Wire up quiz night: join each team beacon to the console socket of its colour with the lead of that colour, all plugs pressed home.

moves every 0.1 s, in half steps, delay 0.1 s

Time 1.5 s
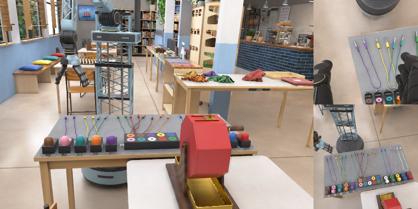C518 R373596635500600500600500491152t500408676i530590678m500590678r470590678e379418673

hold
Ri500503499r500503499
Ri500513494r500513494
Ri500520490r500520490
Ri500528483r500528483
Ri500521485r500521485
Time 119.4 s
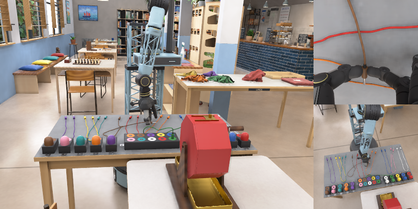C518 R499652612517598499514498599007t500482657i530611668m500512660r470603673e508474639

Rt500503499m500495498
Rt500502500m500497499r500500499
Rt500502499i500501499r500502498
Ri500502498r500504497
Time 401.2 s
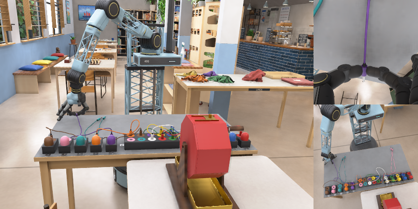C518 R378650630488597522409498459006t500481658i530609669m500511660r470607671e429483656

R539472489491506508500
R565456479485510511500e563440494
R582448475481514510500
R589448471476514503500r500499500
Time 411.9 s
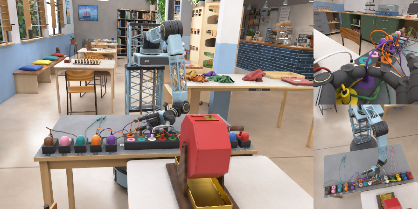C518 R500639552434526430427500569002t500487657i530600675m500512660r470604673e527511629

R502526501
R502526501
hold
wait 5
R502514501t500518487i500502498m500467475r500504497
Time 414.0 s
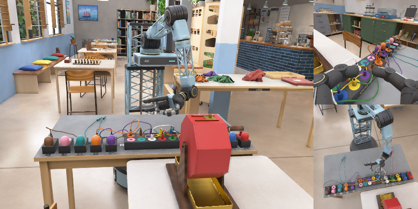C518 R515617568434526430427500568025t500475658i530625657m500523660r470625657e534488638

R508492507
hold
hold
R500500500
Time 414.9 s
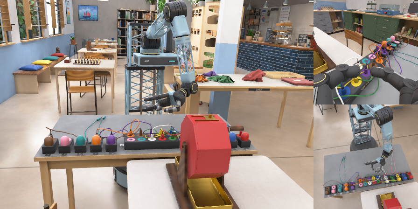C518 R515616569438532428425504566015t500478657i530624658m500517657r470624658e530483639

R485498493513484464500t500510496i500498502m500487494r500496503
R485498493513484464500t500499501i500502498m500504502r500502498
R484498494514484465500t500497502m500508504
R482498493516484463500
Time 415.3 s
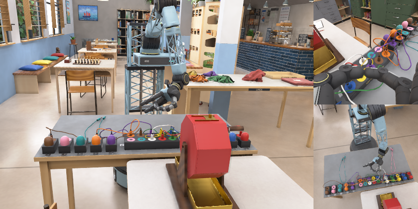C518 R513616567457551426421518559000t500485655i530620661m500507654r470621660e514471641

R482498493517486462500
R484500491517490462500
R484498488520494462500
R484500488521498463500
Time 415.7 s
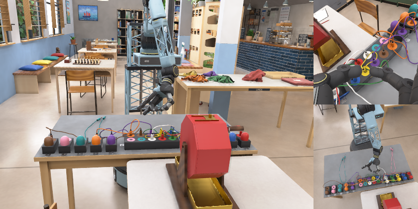C518 R510616566480568430424534555015t500480657i530622659m500518660r470625657e491461646

R484498488523500464500
R484500488523502464500
R485500487523504464500
R482500487526506467500
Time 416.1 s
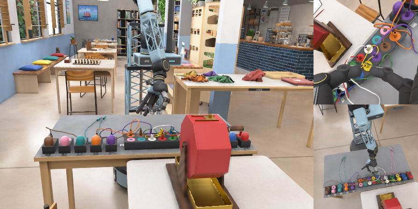C518 R507616564498581441434544561015t500480658i530622659m500518660r470625657e476458650

R482500487527508468500
R485500487526512472500
R486502485524514478500
R488500487524516484500e596496493
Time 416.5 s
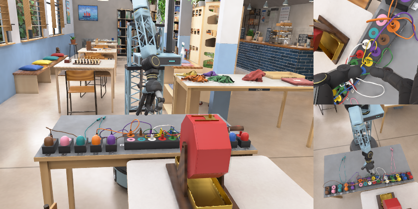C518 R504616562512589455449544573015t500480658i530622659m500518660r470625657e481457651

R486498485526518488500e607504489
R483498486529522491500e608516485
R482500484531524492500e604528481
R483504486532526496500
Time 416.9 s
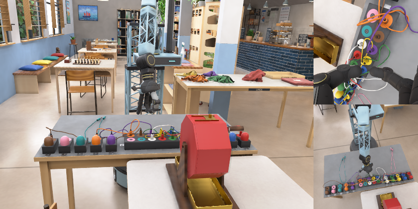C518 R501616559516594470464534587015t500480658i530622659m500518660r470625657e501459648

R485502484530526502500
R485502484530526508500
R486508483529524512500
R486518480528524513500
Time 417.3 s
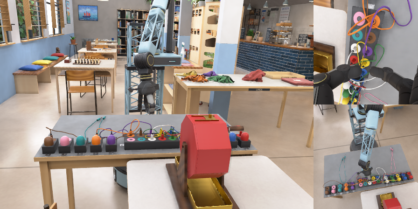C518 R497617557512599489481513597015t500480658i530622659m500518660r470625657e517470643

R491538479522518511500
R494556479513512506500
R497562482506506502500
R499554486
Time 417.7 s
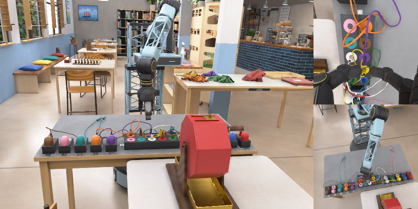C518 R496625553505600502492498600015t500480658i530622659m500518660r470625657e522485636

R502532491
R501512496
hold
R499500502
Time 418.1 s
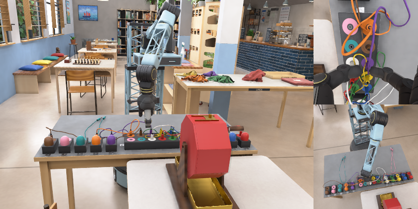C518 R496631551505600502492498600015t500480658i530622659m500518660r470625657e522488634

hold
R500508500
R500522500
R500538500
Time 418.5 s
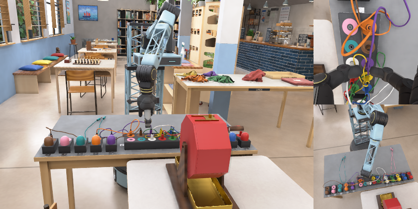C518 R496632551505600502492499600015t500480658i530622659m500518660r470625657e522490634

R500546500
R500544500
R500540500
R501534498
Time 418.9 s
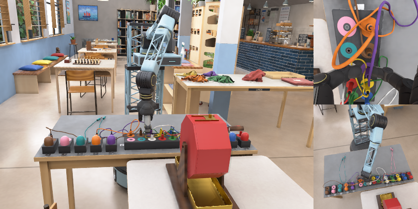C518 R496641551505600502492498600015t500480658i530622659m500518660r470625657e521496631

R500530500
R500522500
hold
hold
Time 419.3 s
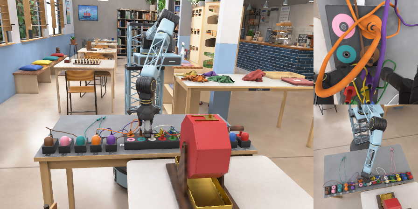C518 R496646551505600502492499600015t500480657i530622659m500518660r470625657e521499630

hold
Rt500502501i500502498m500499501
Rt500506501m500496501
Rt500506500m500495500
Rm500495500
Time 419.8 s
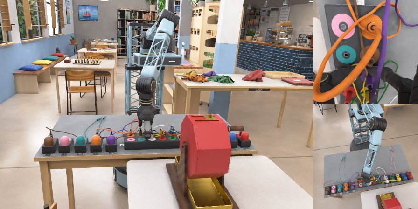C518 R496646551505600502492499600009t500483658i530621660m500516660r470625657e521499630

Rt500504500m500494500
Rm500495500
Rt500504500m500495500
Rt500504500m500494500
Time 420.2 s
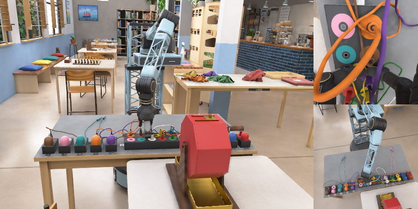C518 R496646551505600502492499600002t500486658i530621660m500511661r470625657e521499630

Rt500504500
Rt500505499m500494499
Rt500505499m500499499
Rt500502499
Rt500502498m500495497r500499501
R500504500t500503497i500499500m500491496r500496504
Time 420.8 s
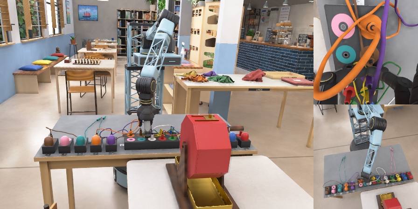C518 R496646551505600502492499600000t500490658i530621660m500510661r470625657e521499630

Rt500504497i500495504m500489495r500493506
Ri500493506r500492506
Ri500494504r500492506
Ri500495503r500492506
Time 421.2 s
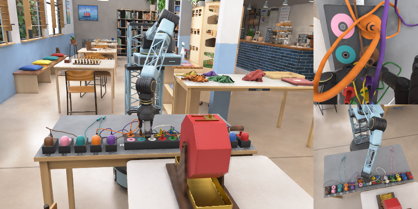C518 R496646551505600502492499600000t500490658i530614666m500509661r470617663e521499630

Ri500496503r500492505
Ri500492505r500492505
Ri500494504r500492505
Ri500498501r500492505
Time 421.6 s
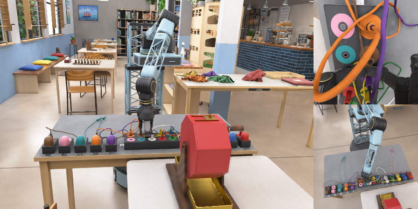C518 R496646551505600502492499600000t500490658i530605672m500509661r470606670e521499630

Ri500498501r500492505
R501500490r500491504
R500496482i500497501r500494503
R501496474i500497501r500496502
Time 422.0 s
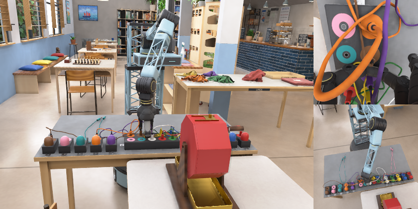C518 R496646550505600502492498600000t500490658i530603673m500509661r470596675e521500630

R500494469i500497501
R500494469i500495502
R504494471i500495502
R502498483i500495502
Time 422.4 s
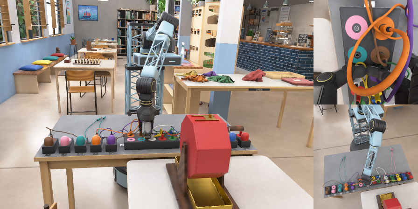C518 R496645545505600502492498600000t500489658i530598675m500509661r470595676e520503629

hold
hold
hold
Rt500504497i500502499m500492495r500502499
Rt500498498i500513494m500499497r500513493
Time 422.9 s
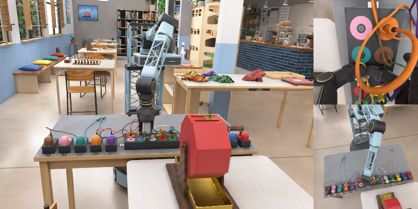C518 R496645543505600502492499600000t500489658i530595676m500509661r470595676e520504629

Rt500491499i500525485m500508498r500517491
Rt500489500i500519488m500512499r500521487
Rt500490501i500515489m500512501r500516489
Ri500510492m500509501r500510492
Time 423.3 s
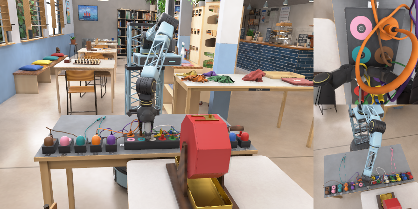C518 R496645543505600502492499600012t500481658i530616664m500517659r470615665e520504629

Rm500506500r500507494
Rt500499500m500504500
Rm500502500r500505496
R500498500m500499500r500502498
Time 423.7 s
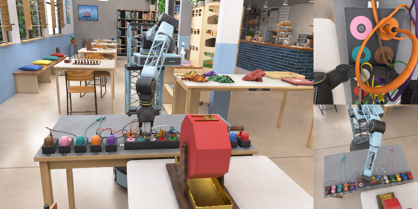C518 R496645543505600502492499600024t500477658i530624657m500525660r470623658e520504629

R500496503m500497500
R499490507m500496500r500502498
R500482516500502500500
R499474526500506500500
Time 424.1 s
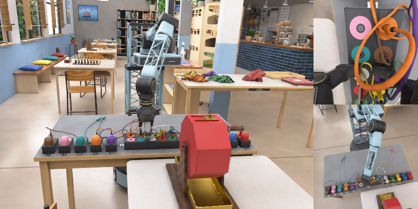C518 R496643544505600502492499600021t500477658i530624657m500522660r470623659e520501629

R500468534500514503500
R500464537499520504500
R505468534499524504500
R511474530500528506500
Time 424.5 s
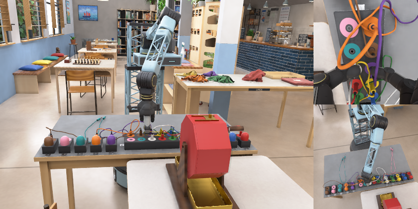C518 R496638550504600501501499600020t500477658i530624657m500521660r470623659e523494632

R519482521500528506500
R524492512500524506500
R522496505500516503500e541506511
R516500503e536512507
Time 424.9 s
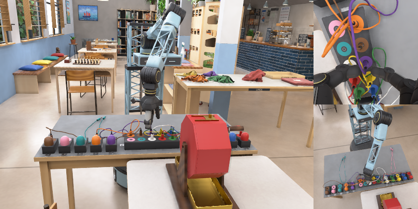C518 R500634554500600500521500598020t500477658i530624657m500521660r470623659e533490637

R509500502500502500500e525510505
Re511506502
hold
hold
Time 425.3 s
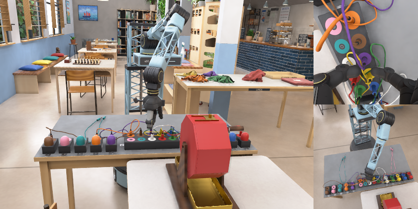C518 R501634555500600500523500597020t500477658i530624657m500521660r470623659e536491637

hold
R498506499t500502500m500497500r500502498
R498512499t500504500m500495500
R498514499m500495500
R500510500t500504500m500495500
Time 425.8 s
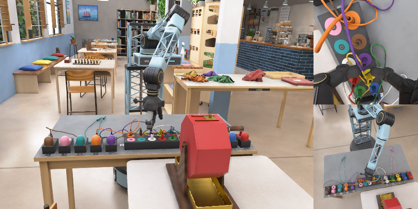C518 R501635554500600500523500597017t500479658i530624657m500518660r470622659e536492637

R500508500t500504500m500495500
Rt500504500m500495500
Rt500504500m500495500
Rt500504500m500495500
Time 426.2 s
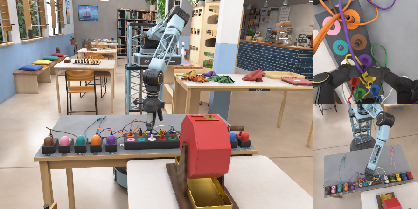C518 R501637554500600500523500597005t500483658i530624657m500512660r470622659e536493636

R499502502t500504499m500495500
Rt500505499m500495500
R500512500t500505499m500494499
R500524500t500502498m500497498r500502498
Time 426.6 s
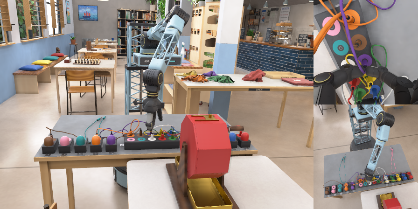C518 R501637554500600500523500597000t500486659i530624657m500508661r470622659e536493636

R499534502t500505497i500496503m500492496r500499500
R499536502t500507495i500493506m500488493r500495504
R500532503t500508497i500493506m500486494r500493506
R500528503502500501500i500492506r500494504
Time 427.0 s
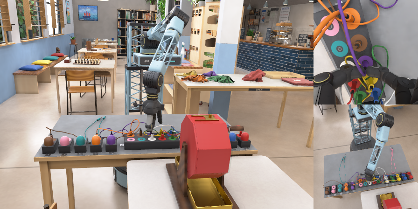C518 R501640554500600499523501597001t500485656i530619662m500510659r470615666e535496635

Ri500492506r500495503
Ri500492506r500496503
Ri500492505m500486495r500492505
R500520503t500506498i500496502m500488496r500495503
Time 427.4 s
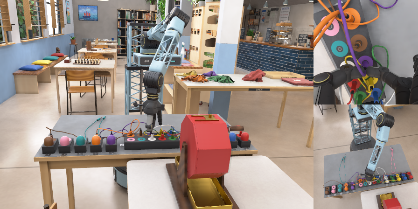C518 R501640554500600499523501597001t500485656i530611668m500510659r470610669e536496635

R500508503t500499500i500505496m500499499r500505496
R500502503t500490502i500515489m500511501r500517488
R499500502t500487503i500515489m500515501r500518486
R500496500t500487503i500511491m500516502r500511491
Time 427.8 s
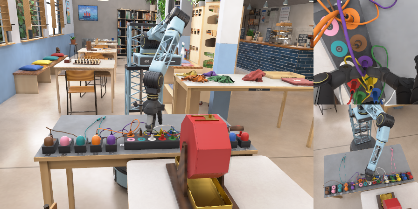C518 R501640554500600500523500597015t500479657i530619661m500518659r470620661e536495636

R500494497t500492501m500508501r500505496
R501484496t500497499r500505496
R501474496t500500499
R501460493r500501499
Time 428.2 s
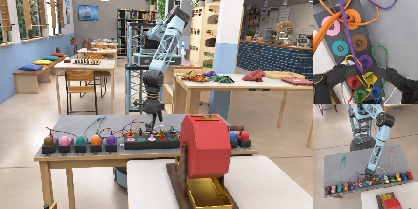C518 R501637554500600500523500597030t500472657i530625657m500525660r470624658e536494636

R501446493r500501499
R501432493
R500424497
R500430503
